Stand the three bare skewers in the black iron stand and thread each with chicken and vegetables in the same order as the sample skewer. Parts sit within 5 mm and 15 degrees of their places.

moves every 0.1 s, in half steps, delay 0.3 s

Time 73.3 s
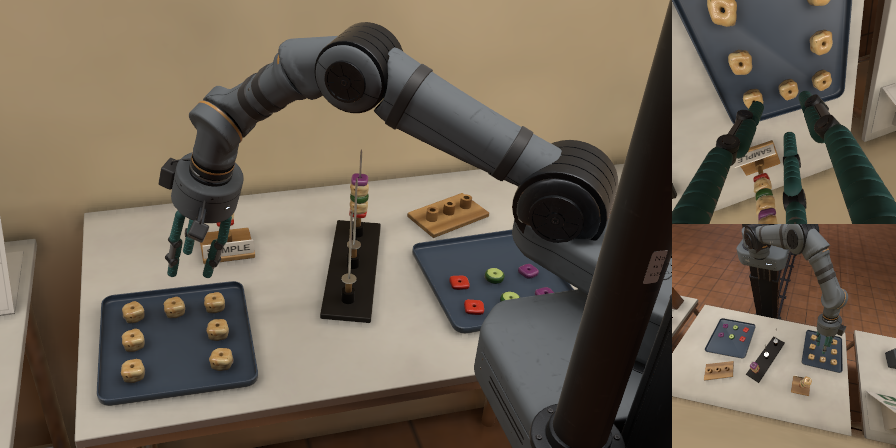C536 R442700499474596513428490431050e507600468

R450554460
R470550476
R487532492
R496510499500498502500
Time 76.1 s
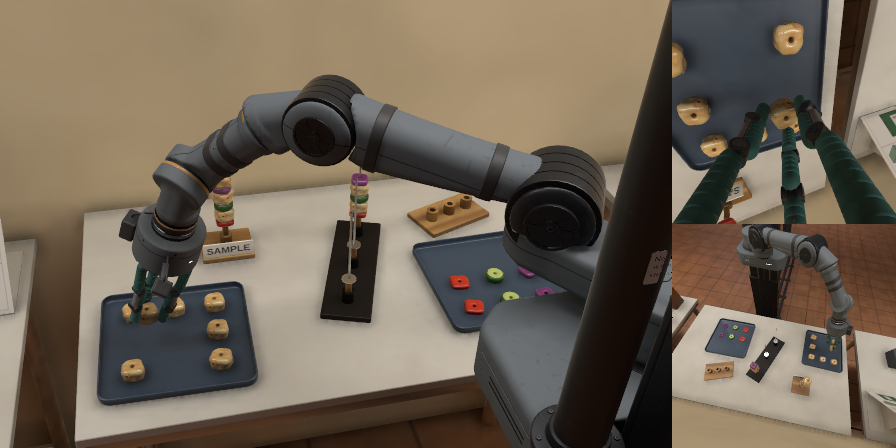C536 R426713485468594514433488426035e497613459

R577460569498510498500
R575460569498512498500
R575462569498512498500
R576464571500512500500
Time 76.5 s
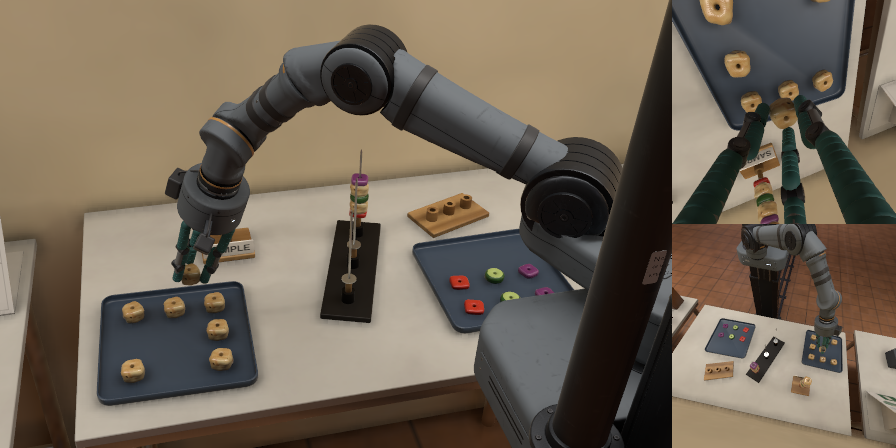C536 R442704499470594516428488431035e509601468

R574462571500512500500
R575460569500510498500
R575460569498510498500
R575462569500512500500
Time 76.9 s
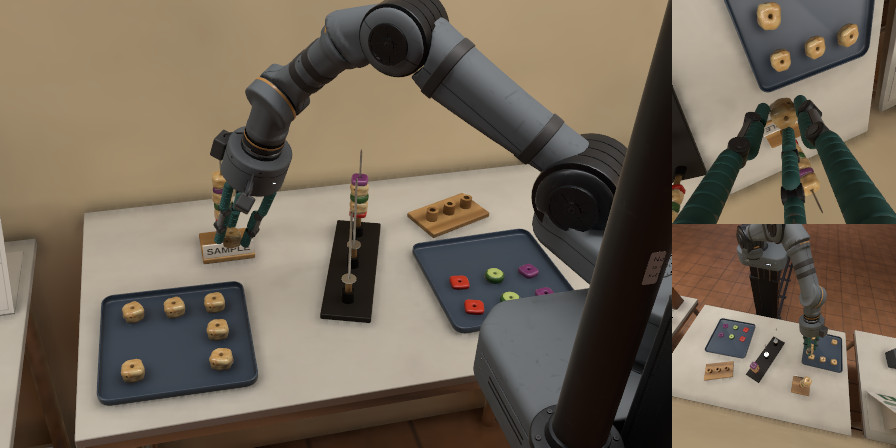C536 R461695516471594518422488439035e521592477

R574462571500512500500
R574462571500512500500
R574464571500510498500
R577466569500510498500
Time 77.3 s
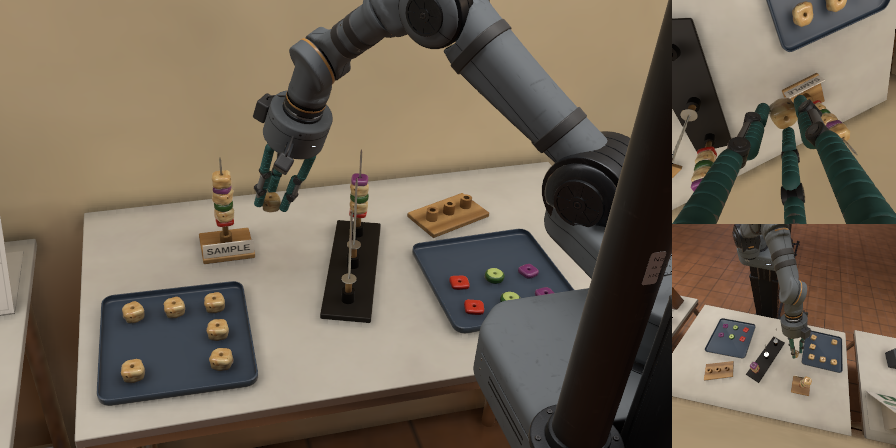C536 R477686531473594520417488445035e533585483

R577468569500510500500
R576468571500510500500
R578474574500510500500
R574478571500510500500
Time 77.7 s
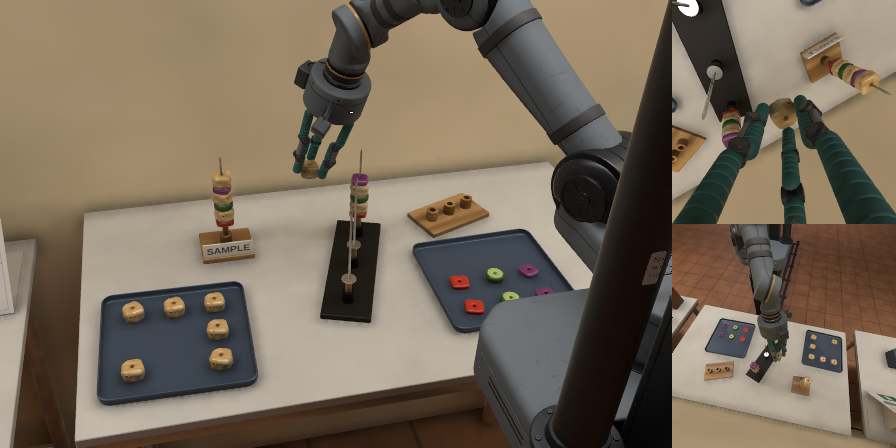C536 R493678546475594522413489452035e545582489

R564486561
R548492546500504500500
R526498525
R507500507
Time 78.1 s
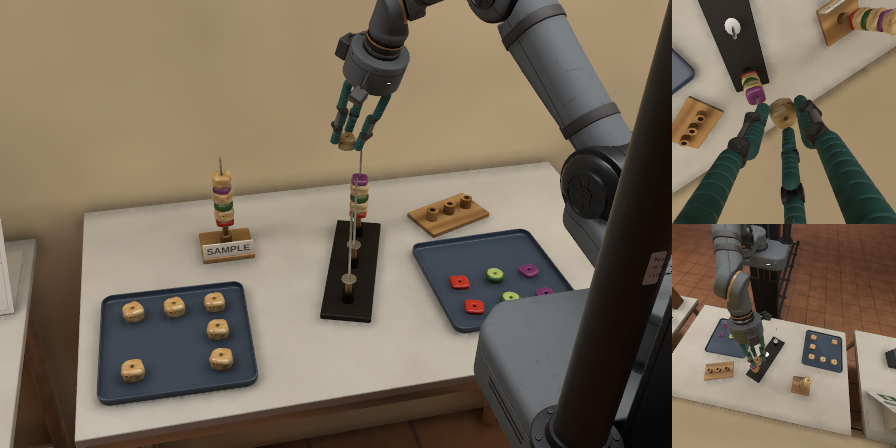C536 R509673560476594523410488458035e555582496

hold
hold
hold
hold
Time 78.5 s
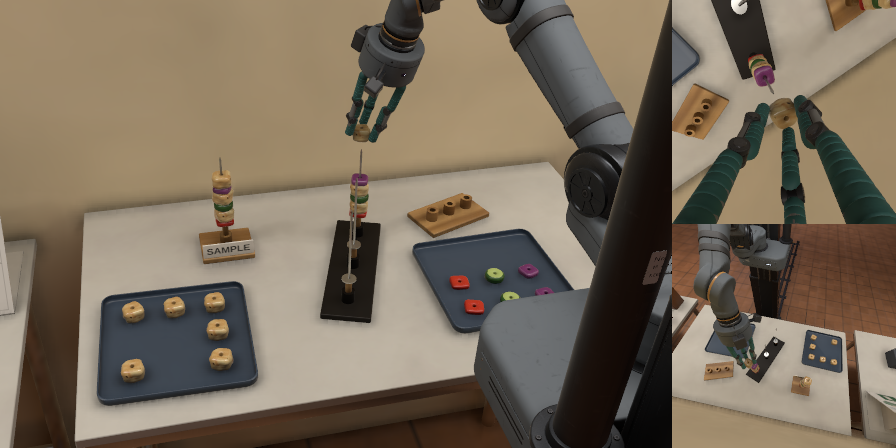C536 R514672565476594524410488459035e559584499

R502504490
R504508478
R504510478
R503512484
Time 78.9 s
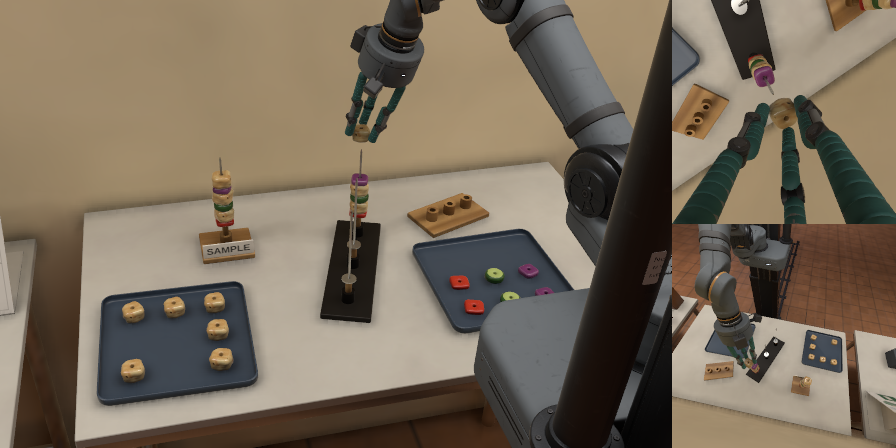C536 R514672565477594524410488459035e559584499

R501518492
R500526498
R500532500
R500534500
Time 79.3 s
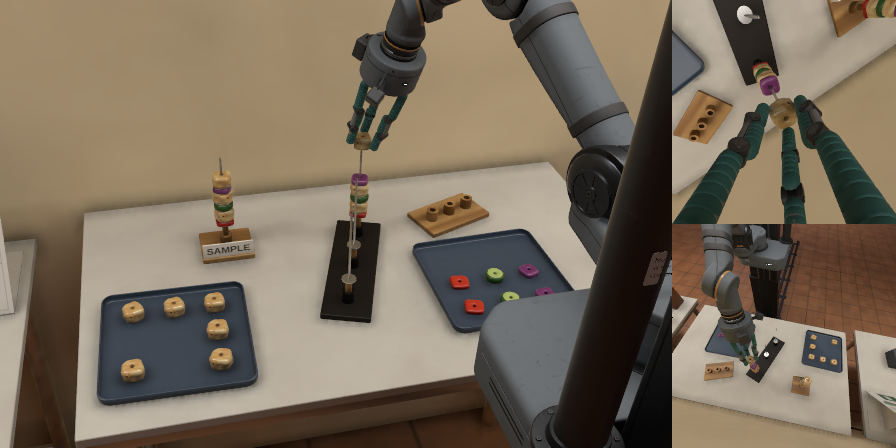C536 R515675561477594524410488459035e559582497

R500544500
R500550500
R500542500
R500526500
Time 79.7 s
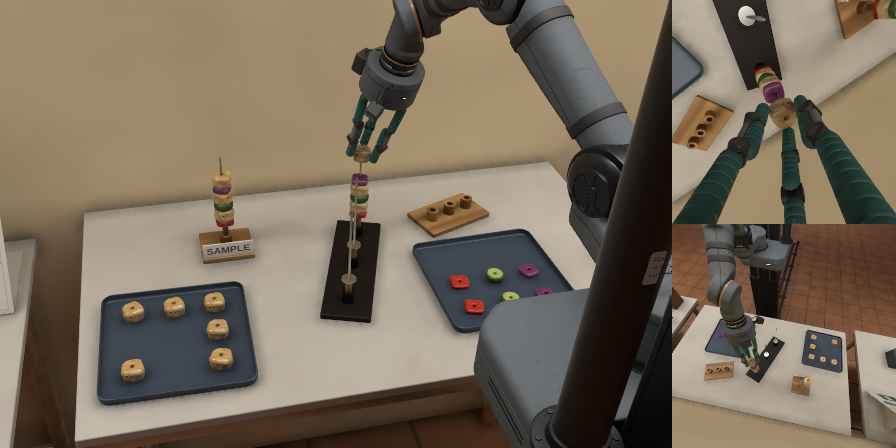C536 R515682561477594524410488459035e558584499

R500514500
R500508500500500500511
R500504500
hold
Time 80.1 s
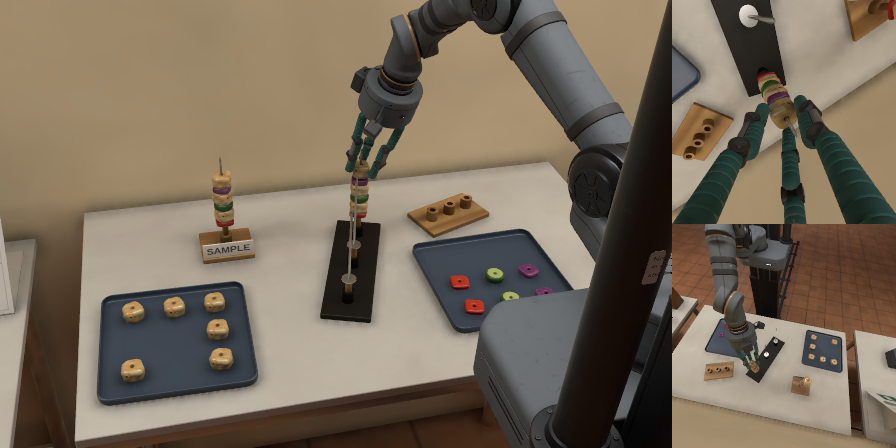C536 R515690561477594524410488459035e557588501

hold
hold
hold
R505470497
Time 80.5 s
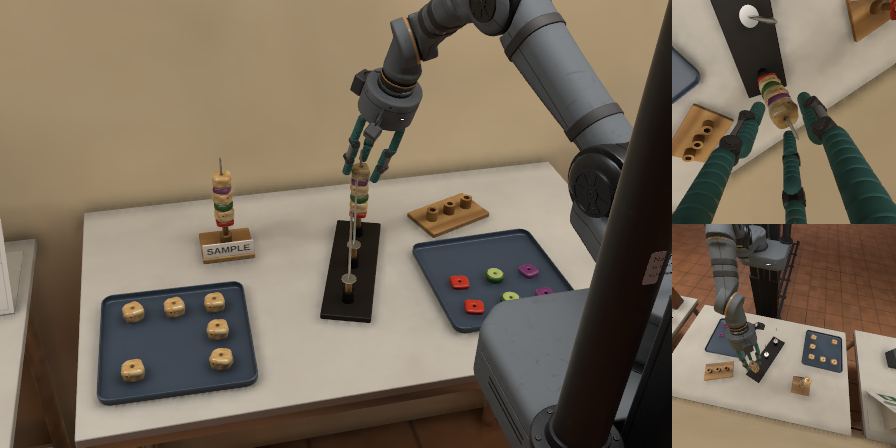C536 R515691561477594524410488459047e557589501

R510442492500500498500
R528430479497496495500
R548440462492492490503
R570464450488490488500
R580488440486488485500
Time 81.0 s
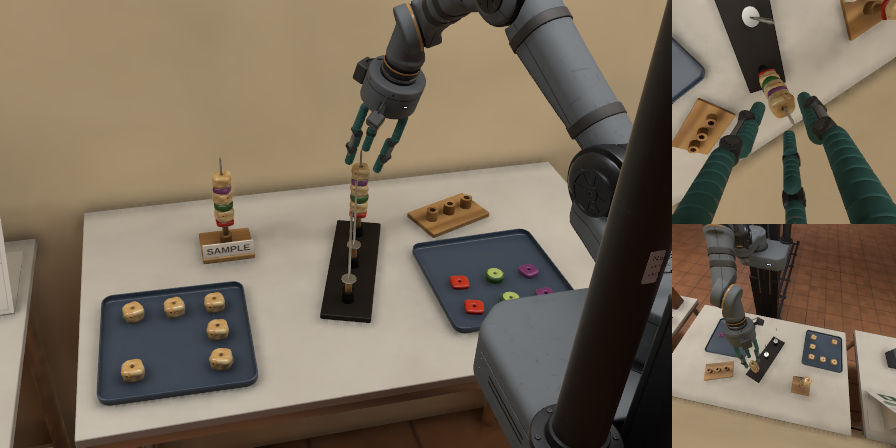C536 R516683560477594524410489458047e558585499

R588504433487488483500
R588510431485488483500
R588514431485488483500
R588518433485488483500
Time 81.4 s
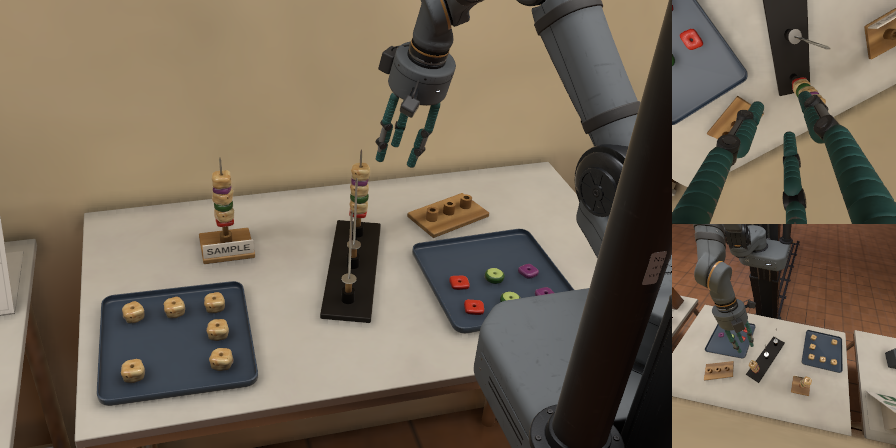C536 R529676550483597516412493453050e566575493

R585528437486488485503
R578538441488490488500
R555546457492494490500
R531546475495498495500
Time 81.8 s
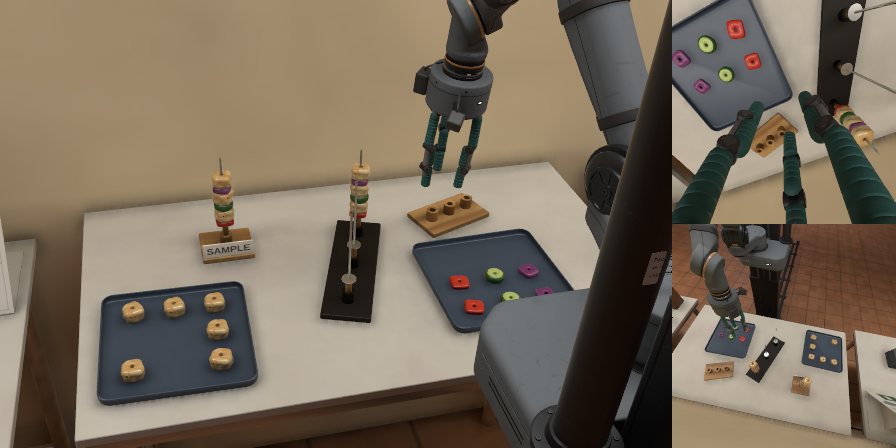C536 R550679534495600505416498445050e573570489

R512530488
hold
hold
hold
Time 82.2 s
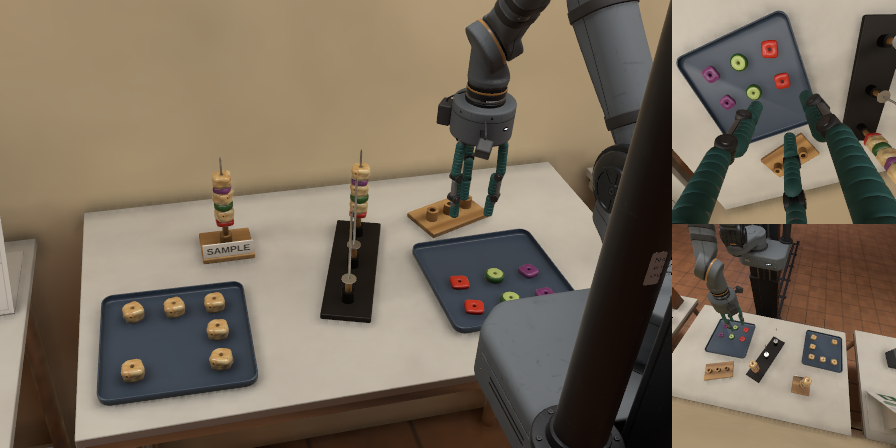C536 R560689526499600500419500442053e577571490

hold
R500508502e502510500
R500520500e502522500
R500534498e502536500
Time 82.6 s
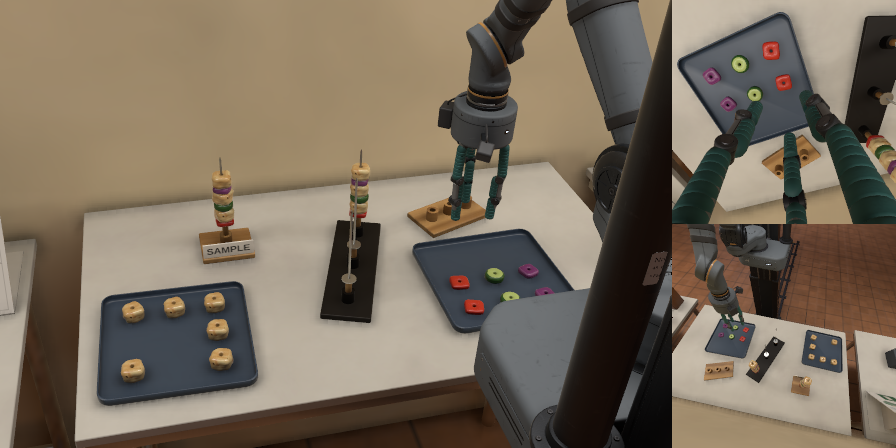C536 R560689526500600500419500442053e577571491

R500546500e500544502
R500556500e497550506
R500552500e497548504
R500548500e500546502
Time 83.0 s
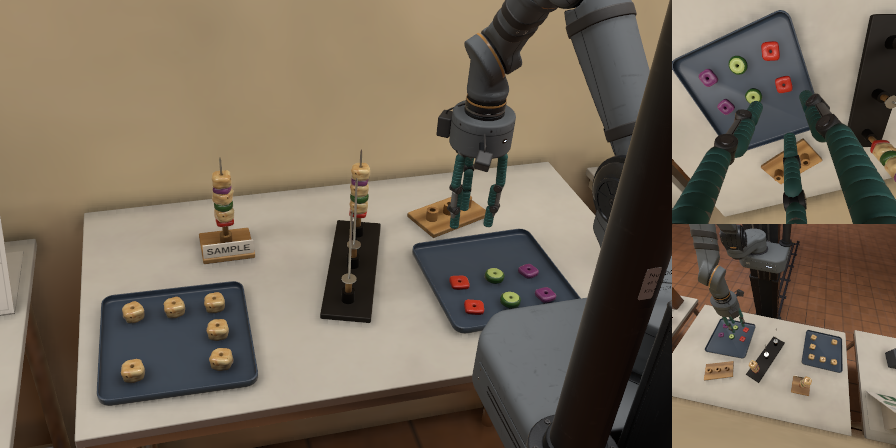C536 R560693526500600500419500442053e577575491

R500542500e500544500
R500540500e500544498
R500542500e500544498
R500546500e500546500
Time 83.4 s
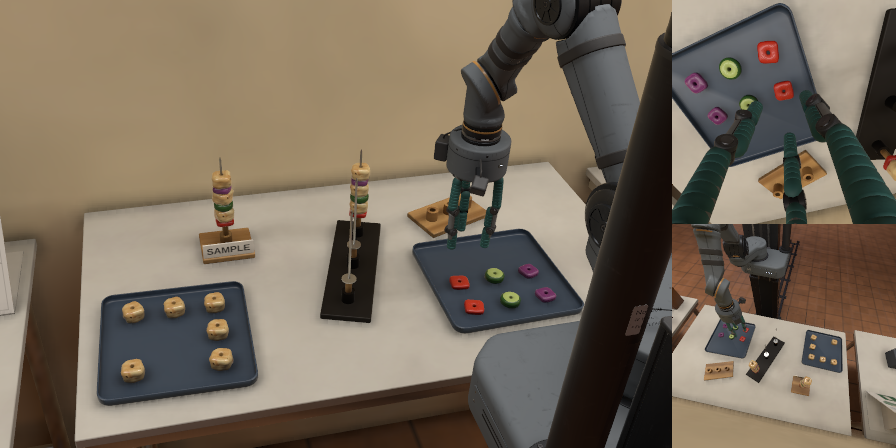C536 R560706526500600500419500442053e576586492

R500546500e500546502
R500542500e500544500
R500538500e501542496
R500530500e503538493
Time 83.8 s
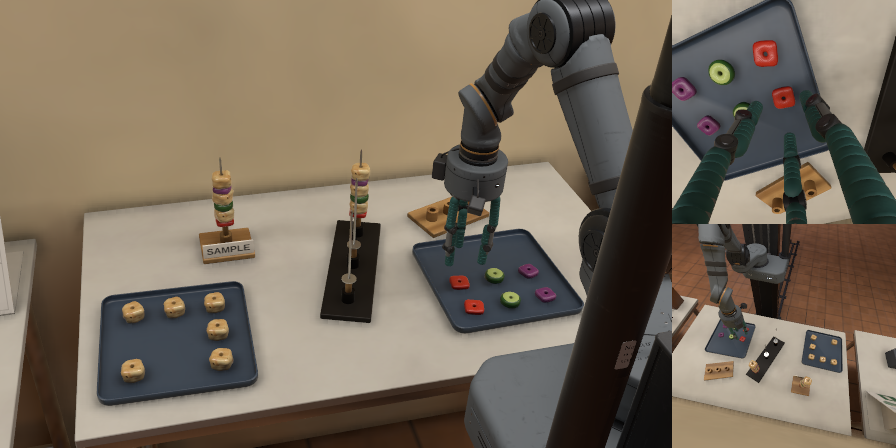C536 R560715526500600500419500442053e576595492

R500516500e503522496
Re500508500
hold
hold
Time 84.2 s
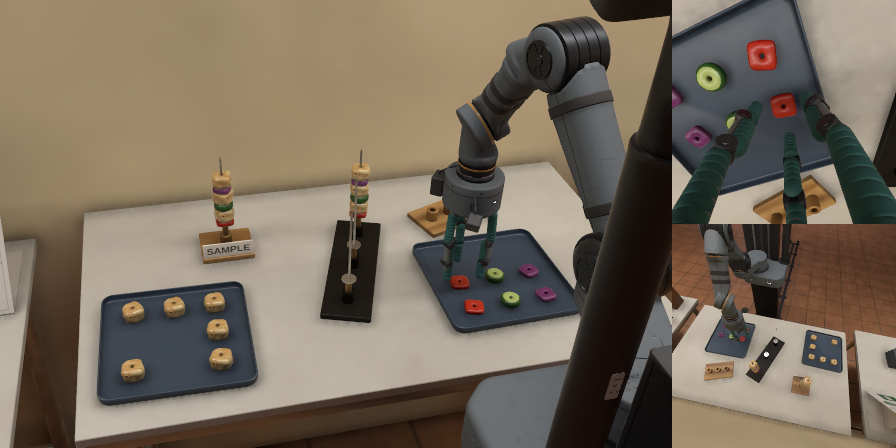C536 R560722526500600500418500442053e577604491

hold
R500516498500500498500
R500528498
R500530500
R500524500
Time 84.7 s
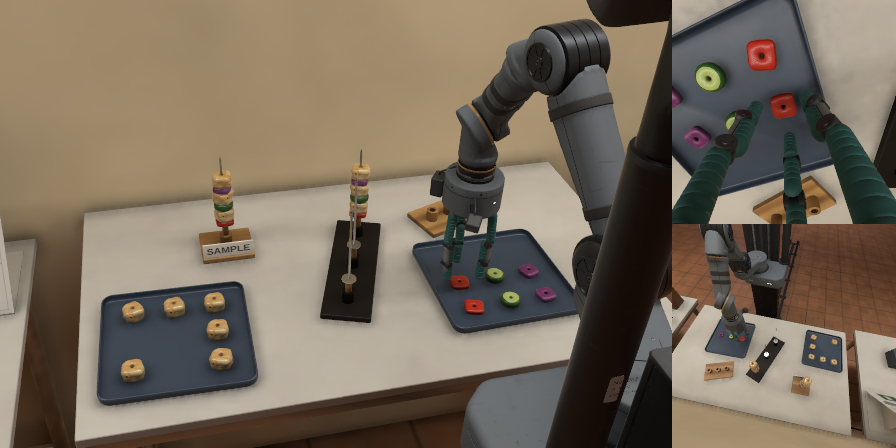C536 R560722526500600500419500442053e577605491

R500518500500502500500
R500510500500504500475
R500504502500500500500
hold
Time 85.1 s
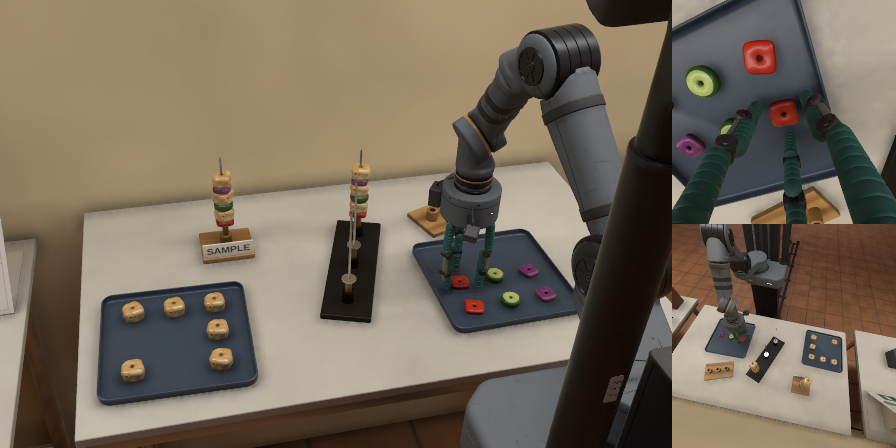C536 R560728526501600500419500442053e575608493

hold
hold
hold
hold
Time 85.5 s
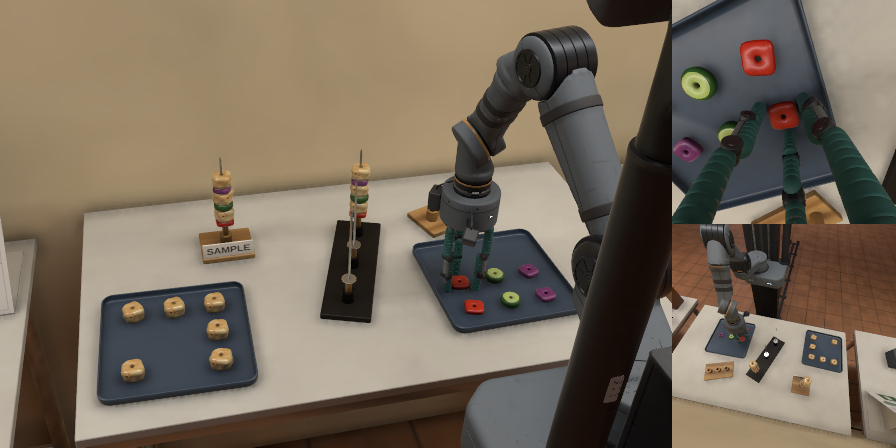C536 R560730526501600500418500442041e575609494

hold
hold
R500476500
R498450500
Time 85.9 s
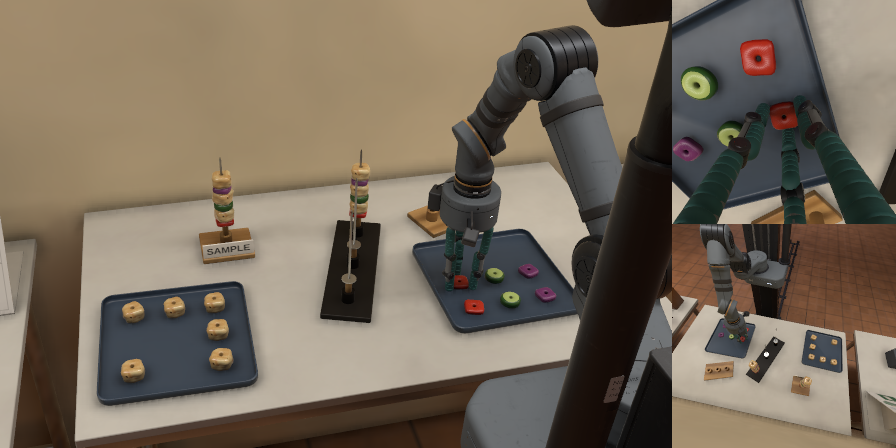C536 R560730526501600500418500442034e575609494

R487426502500502500500
R472414507500504500500
R455412514498508500500
R442416518498510498500
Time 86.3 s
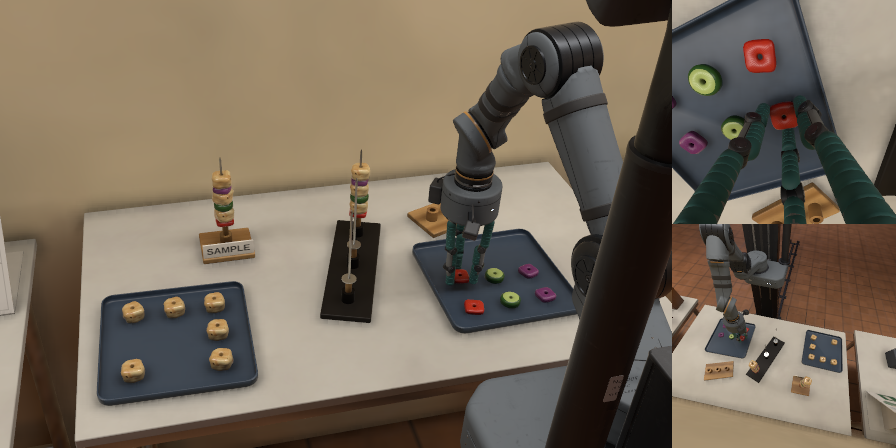C536 R560724526500600500418500442034e576606491

R435420520498510498500
R433422520500508500500
R433424520500508500500
R431426522500510500500
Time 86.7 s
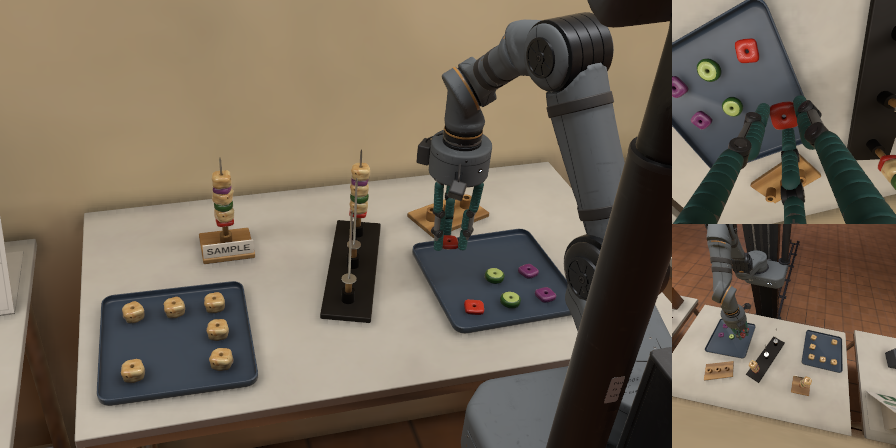C536 R552706529500600500415500447034e574601485

R425430522500510498500
R418438523500510498500
R414448525500508500500
R411458528500508500500
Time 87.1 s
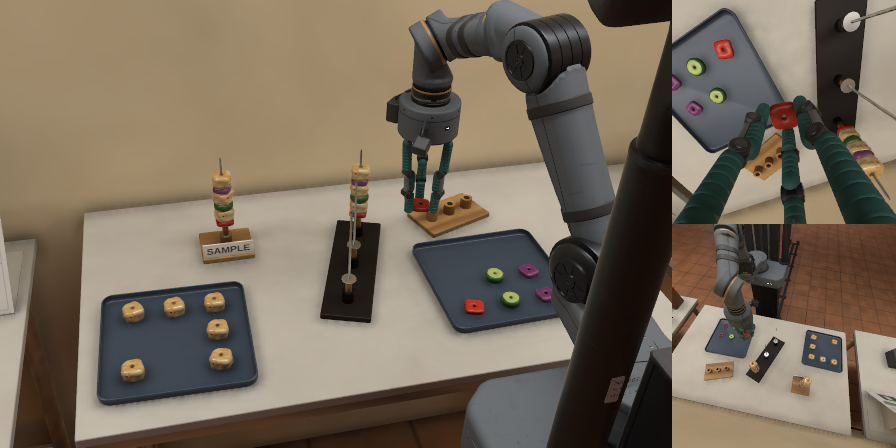C536 R540691532500600500413500451034e566601484

R422476524
R438494517502504500500
R466502510
hold
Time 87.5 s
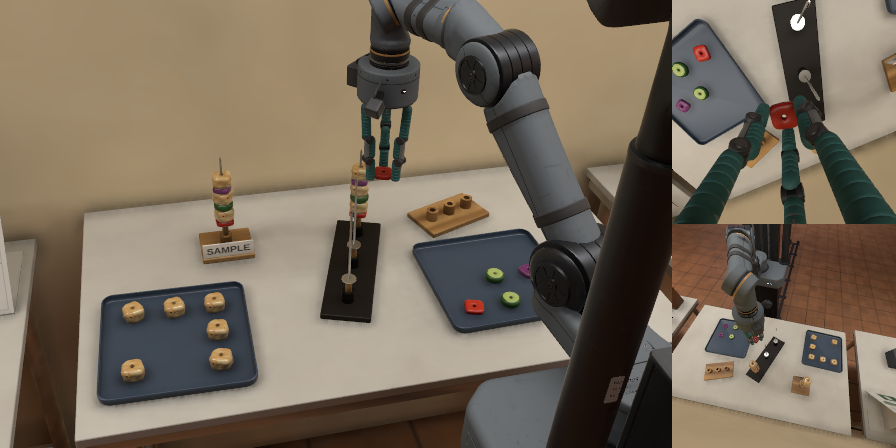C536 R522678537500600499409500457034e552611490

R500500502500500500500
hold
hold
hold
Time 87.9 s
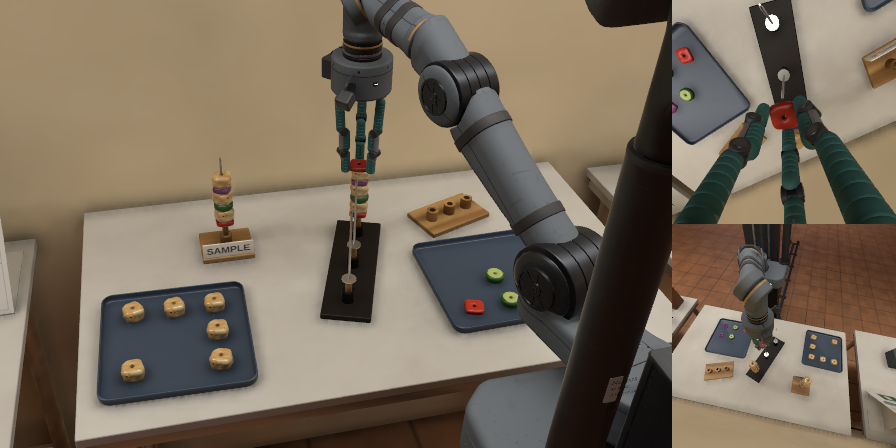C536 R512676541500600500408500460034e543619494

hold
R498504489
R494510478
R494510477
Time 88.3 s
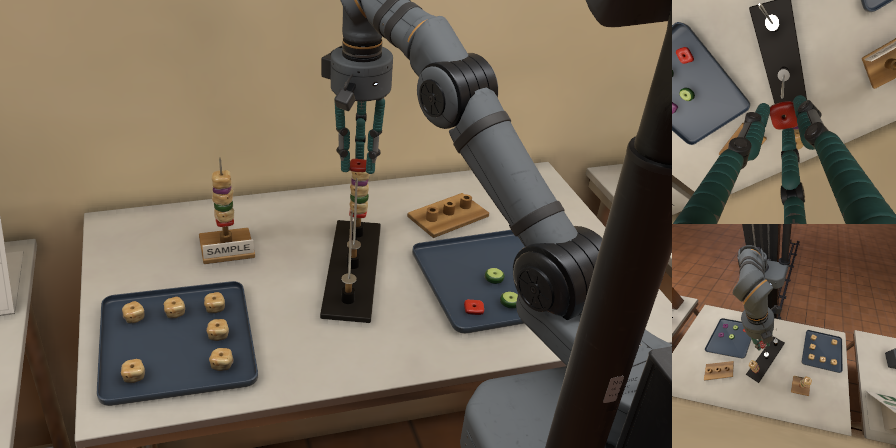C536 R512676541501600500408500460034e543620494

R497510483
R500516492
R502526498
R500542500
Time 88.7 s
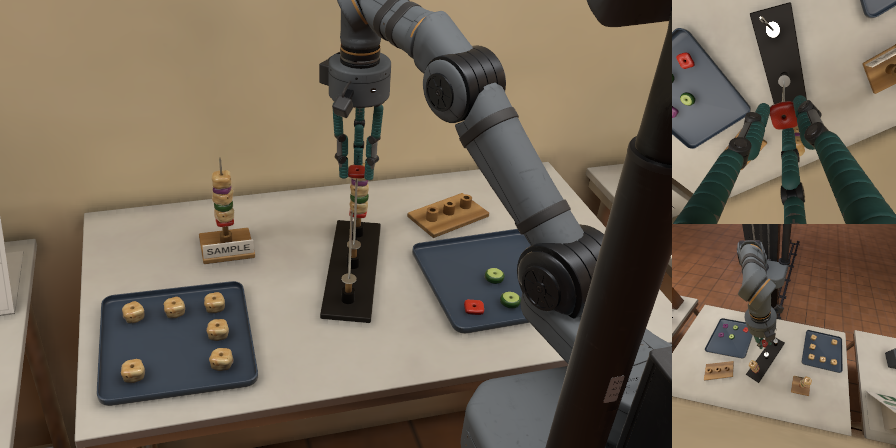C536 R511678537501600500408501460034e544615491

R500558502
R500578502
R500594502
R500602502
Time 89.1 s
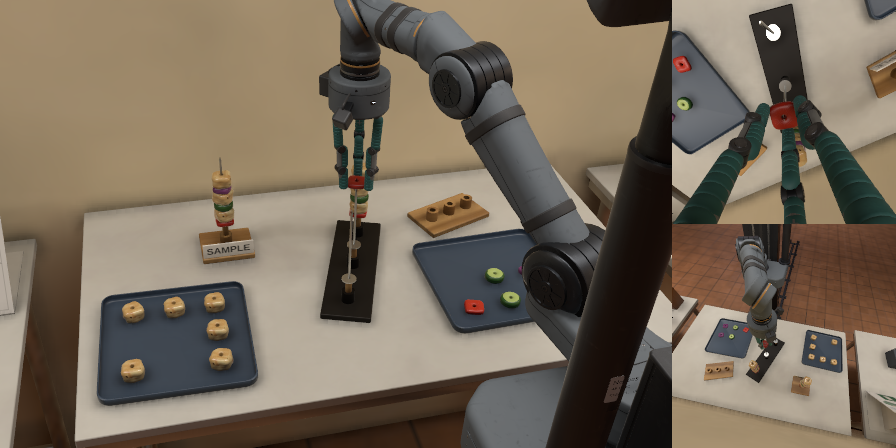C536 R511683536501600500408501460034e546614490

R500598502
R500576502
R500548502
R500524500
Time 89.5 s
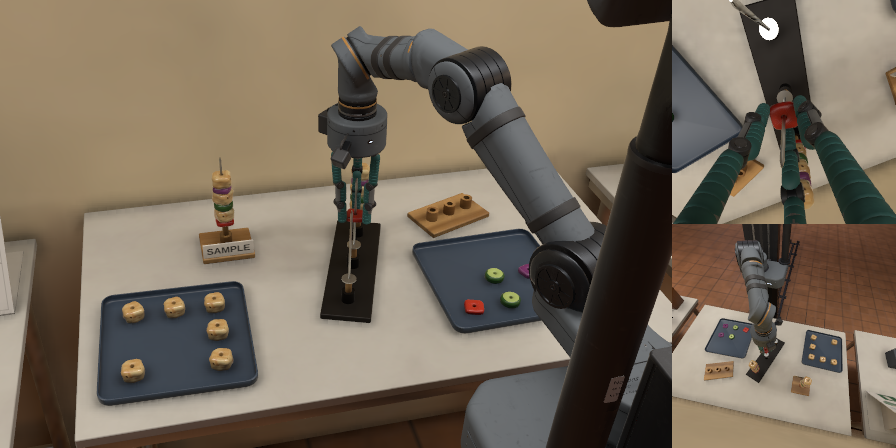C536 R511700536501600499408501460034e546617492

R500512500500500500513
R500504500
hold
R500500500
